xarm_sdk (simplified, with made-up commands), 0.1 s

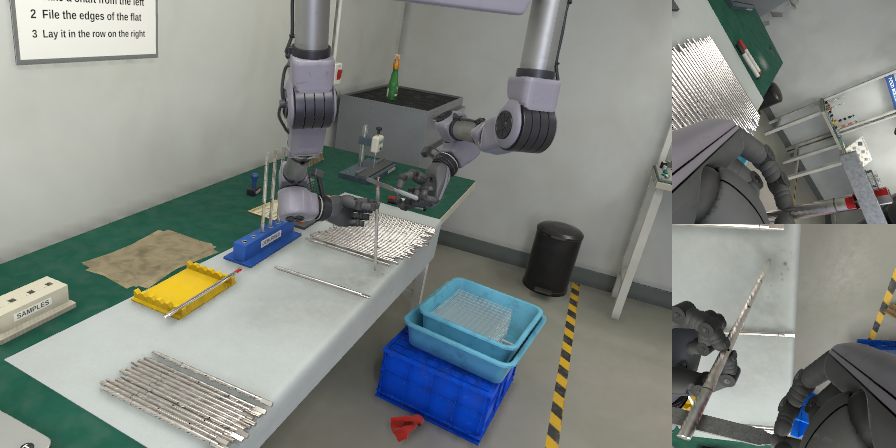R 204 -66 243, -30 95 3, -27 -5 -96, 0, tips 15 34 109, 21 52 110, 5 45 62, -12 43 55, -28 40 51. L 267 -57 182, -41 -91 8, -85 41 33, 0, tips 16 -36 108, 21 -52 109, 5 -45 63, -12 -43 56, -28 -41 51. Base. Camera -938 417 646, 89 -27 -38, -24 -96 11
right.set_servo_cartesian([203.9, -66.2, 243.4, -88.0, 15.6, 17.9])
right.set_gripper_position(0)
right.move_thumb(14.7, 34.0, 109.1)
right.move_index(21.3, 52.0, 109.7)
right.move_middle(5.0, 44.6, 62.4)
right.move_ring(-11.8, 43.0, 55.4)
right.move_little(-27.7, 39.9, 51.2)
left.set_servo_cartesian([267.3, -57.0, 181.8, 77.1, -69.9, -11.9])
left.set_gripper_position(0)
left.move_thumb(16.4, -35.8, 107.8)
left.move_index(21.3, -52.2, 109.2)
left.move_middle(5.0, -44.9, 62.8)
left.move_ring(-11.8, -43.2, 55.9)
left.move_little(-27.8, -40.6, 50.7)
base.move(0.0, 0.0, 0.0)

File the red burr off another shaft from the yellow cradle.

right.set_servo_cartesian([181.8, -74.4, 243.3, -85.9, 15.9, 17.5])
right.move_thumb(19.4, 50.5, 100.4)
right.move_index(20.3, 36.1, 97.7)
left.set_servo_cartesian([265.8, -56.0, 179.0, 77.3, -69.6, -12.0])
left.move_thumb(19.6, -51.5, 99.1)
left.move_index(20.3, -38.4, 99.0)
left.move_middle(5.0, -44.9, 62.7)
left.move_ring(-11.7, -43.3, 55.9)
left.move_little(-27.7, -40.7, 50.7)
base.move(-0.2, 0.1, 0.0)
